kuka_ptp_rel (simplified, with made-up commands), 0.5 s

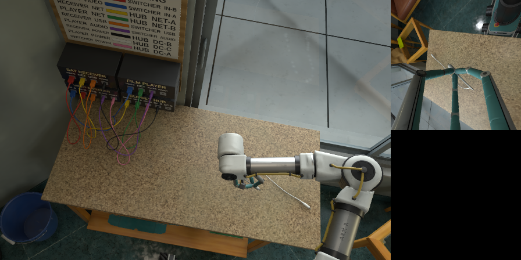R joints 103 23 -110 118 98 -98 24, 447 -120 224, -7 -45 -89, 35 83 -44, 5, tips 0 -13 199, 7 1 198, -7 1 199. Torso joints 447. Base. Camera 43 148 1419, 45 -2 -89, 12 -99 8

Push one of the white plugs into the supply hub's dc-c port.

PTP_REL {A1 4.81, A2 -3.55, A3 5.21, A4 9.67, A5 -4.56, A6 -0.19, A7 -3.81}
GRIP(2.9)
